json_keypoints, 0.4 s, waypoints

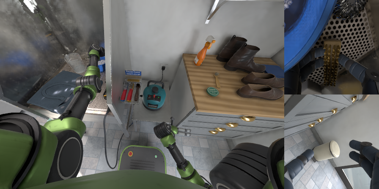R 302 -281 736, 8 -94 -33, -38 -34 86, 66, tips 0 -42 145, 12 41 146, -12 40 146. L 838 319 852, 17 -26 -95, 75 -59 30, 20, tips 0 19 144, 12 -18 145, -12 -18 146. Base. Head 5 55. Camera 105 7 1437, 57 5 -82, 9 -100 0
{"right": {"points": [293.0, -168.3, 776.4, 318.7, -266.5, 699.3, 286.3, -295.6, 773.3], "thumb": [0.0, -42.5, 145.2], "index": [11.5, 40.6, 146.4], "middle": [-11.5, 40.5, 146.4]}, "left": {"points": [817.9, 350.3, 966.2, 853.0, 307.0, 858.1, 822.9, 330.6, 846.3], "thumb": [0.0, 18.8, 143.9], "index": [11.5, -18.1, 144.9], "middle": [-11.5, -18.4, 145.7]}, "base": [0.0, 0.0, 0.000], "head": [0.086, 0.959]}

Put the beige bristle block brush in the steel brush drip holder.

{"right": {"points": [293.0, -168.5, 776.4, 318.7, -266.5, 699.0, 286.2, -295.8, 773.4], "thumb": [0.0, -41.8, 145.3], "index": [11.5, 40.8, 146.4], "middle": [-11.5, 41.1, 146.4]}, "left": {"points": [818.2, 348.9, 966.6, 844.4, 311.4, 855.0, 825.8, 326.7, 848.3], "thumb": [0.0, 6.7, 139.6], "index": [11.5, -11.2, 142.7], "middle": [-11.5, -6.8, 141.7]}, "base": [0.0, -0.1, 0.000], "head": [0.085, 0.960]}
